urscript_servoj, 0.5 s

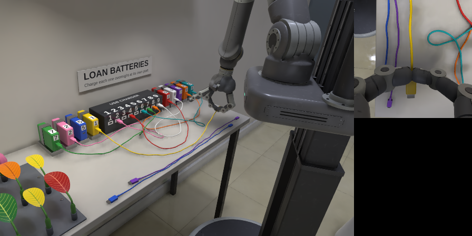R joints 66 38 6 137 150 -2 171, 247 -301 88, 7 -2 -100, 93 -37 7, 0, tips 0 -13 159, 30 126 156, 0 7 161, -30 123 159. Torso joints 868. Base. Camera 223 848 608, 16 -88 -46, -97 -22 8
servoj([1.1442, 0.6708, 0.0966, 2.3987, 2.6205, -0.0304, 2.9842])
rq_move(255)
set_thumb([0.000, -0.013, 0.159])
set_index([0.030, 0.126, 0.156])
set_middle([0.000, 0.007, 0.161])
set_ring([-0.030, 0.123, 0.159])
set_torso([0.868])
set_base([0.000, 0.000, 0.0000])

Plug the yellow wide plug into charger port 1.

servoj([1.0826, 0.6573, 0.2775, 2.2891, 2.6439, -0.2372, 2.9505])
set_thumb([0.000, -0.004, 0.154])
set_middle([0.000, -0.007, 0.152])
set_ring([-0.030, 0.126, 0.155])
set_base([0.000, 0.000, 0.0002])
